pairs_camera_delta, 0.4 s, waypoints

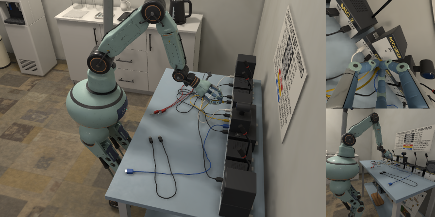R 298 -47 1484, 83 54 15, 3 23 -97, 2, tips 0 -11 145, 3 1 141, -10 9 146. Base. Camera 1027, 0 -78 -62

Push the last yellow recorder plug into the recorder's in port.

position x=+11 y=+5 z=+0 rotation rx=+0.1 ry=-0.4 rz=-0.6 grip=-2 thumb thumb_x=+0 thumb_y=+9 thumb_z=-5 index index_x=-5 index_y=-2 index_z=-3 middle middle_x=+13 middle_y=-12 middle_z=-9 | base forward=+0 left=+0 turn_left=+0.0
